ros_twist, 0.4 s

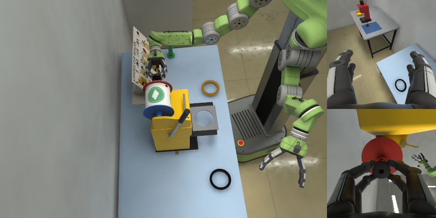R 655 -82 388, 26 96 0, -96 26 0, 24, tips 18 -20 146, 18 20 146, -18 19 145, -18 -18 146. L 364 607 532, 57 58 -59, 71 -70 0, 126, tips 18 74 147, 18 -74 147, -18 -74 147, -18 74 147. Base. Camera 811 810 1667, -9 -48 -87, -95 31 -7

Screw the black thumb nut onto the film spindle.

right_twist: {linear: {x: 0.003, y: 0.019, z: 0.001}, angular: {x: 0.00, y: 0.00, z: 0.00}}
right_gripper: {position: 0.008}
right_thumb: {thumb_x: 0.000, thumb_y: 0.000, thumb_z: 0.000}
right_index: {index_x: 0.000, index_y: 0.000, index_z: 0.000}
right_middle: {middle_x: 0.000, middle_y: 0.000, middle_z: 0.000}
right_ring: {ring_x: 0.000, ring_y: 0.000, ring_z: 0.000}
left_twist: {linear: {x: 0.000, y: 0.000, z: 0.000}, angular: {x: 0.00, y: 0.00, z: 0.00}}
left_gripper: {position: 0.126}
left_thumb: {thumb_x: 0.000, thumb_y: 0.000, thumb_z: 0.000}
left_index: {index_x: 0.000, index_y: 0.000, index_z: 0.000}
left_middle: {middle_x: 0.000, middle_y: 0.000, middle_z: 0.000}
left_ring: {ring_x: 0.000, ring_y: 0.000, ring_z: 0.000}
cmd_vel: {linear: {x: 0.000, y: 0.000}, angular: {z: 0.000}}
